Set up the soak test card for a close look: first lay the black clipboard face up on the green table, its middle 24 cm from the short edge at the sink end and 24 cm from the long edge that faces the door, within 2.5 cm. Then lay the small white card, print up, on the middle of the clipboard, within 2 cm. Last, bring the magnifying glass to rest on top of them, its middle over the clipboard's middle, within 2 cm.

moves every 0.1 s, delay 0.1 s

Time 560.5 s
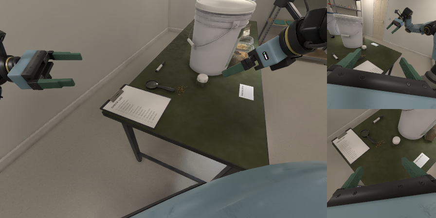C548 R555553342473575560583487554110e630545277 L436552336597511521520510402110e393575256

hold
R498503502500499502500
R494508504500496505500
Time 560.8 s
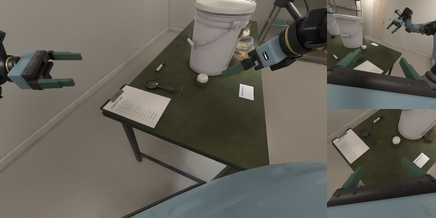C548 R555553342472575560583487555110e630545277 L436552336597511521520510402110e393575256

R489514507500493509500
R485518510500491513500
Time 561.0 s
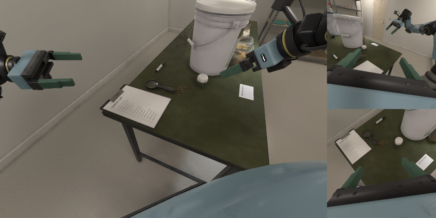C548 R554555343467574558581491558110e630547276 L436552336597511521520510402110e393575256

R484519510500489515500
R484518509500488516500
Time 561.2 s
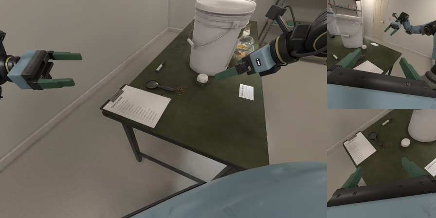C548 R549560346452569554576501565110e630553273 L436552336597511521520510402110e393575256

R484516509500488516500
R484514508500489516500
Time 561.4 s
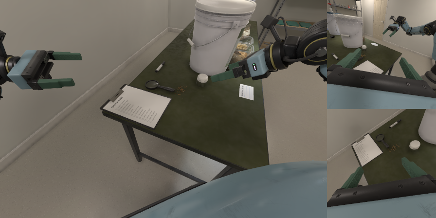C548 R546564348439562549569510572110e629556271 L436552336597511521520510402110e393575256

R483513507500489516500e498506499
R482513507500489515500e498504503
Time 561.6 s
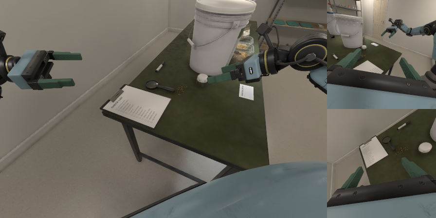C548 R543566349431557545563517576110e629558271 L436552336597511521520510402110e393575256

R482512508500489515500
R481511508500488516500
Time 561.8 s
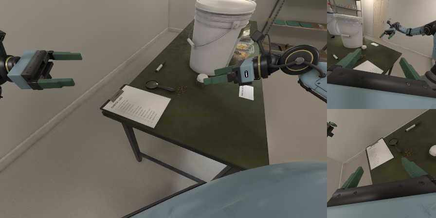C548 R539570351420546537552525582110e628559272 L436552336597511521520510402110e393575256

R481510507500488516500
R481509506500489515500
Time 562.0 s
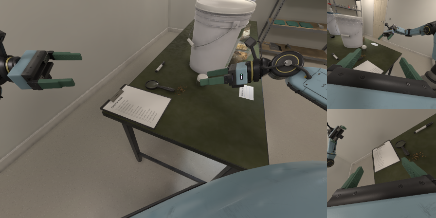C548 R536572353413539532544529585110e627561274 L436552336597511521520510402110e393575256

R480509506500488515500
R479508506500488516500
